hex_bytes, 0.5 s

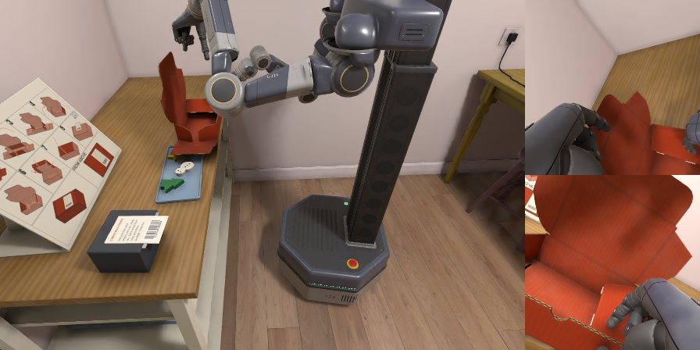R -182 489 1050, -29 94 -17, -96 -28 3, 12, tips 15 27 124, 15 66 126, 6 43 74, -10 41 66, -21 39 59. L -221 263 959, -6 100 5, 74 7 -67, 69, tips 15 12 123, 16 -100 125, 7 -44 74, -10 -40 66, -21 -39 59. Base. Camera 1310, -1 63 78, 100 2 0

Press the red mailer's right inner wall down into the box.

8047FF802800800800DA480080080080080080080080080080080080080080080086C8B785683C7FB7E040B8008008007FA7EF800800800800800800800800800800800800800
